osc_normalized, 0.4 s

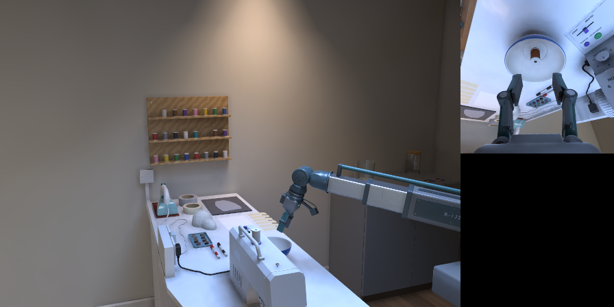R 590 522 914, 24 24 -94, -67 74 2, 49. Base. Camera -686 1123 1457, 94 -28 -17, -29 -96 -2

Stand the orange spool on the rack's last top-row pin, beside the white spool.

[0.035, 0.021, -0.085, -0.004, -0.007, -0.005, -0.02, 0.000, 0.000, 0.000]
